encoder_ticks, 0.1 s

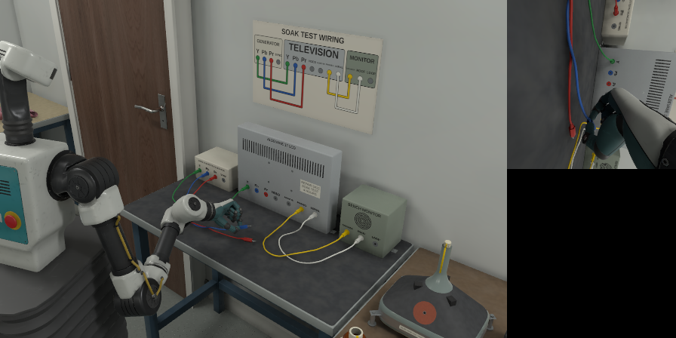R joints -3 17 118 -26 -62 -16, 440 -417 823, 17 -78 -60, 98 19 3, 1, tips 19 34 106, 18 56 110, 7 45 62, -10 43 55, -22 42 50. Torso joints 272. Base. Camera -819 -883 1703, 85 29 -44, 32 -95 0
2009,2247,3392,1754,1345,1862,1,19,34,106,18,56,110,7,45,62,-10,43,55,-22,42,50,272,0,0,2048

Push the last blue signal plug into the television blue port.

2009,2259,3396,1780,1350,1856,0,19,46,100,22,40,100,7,46,62,-10,43,54,-21,42,50,272,0,0,2048
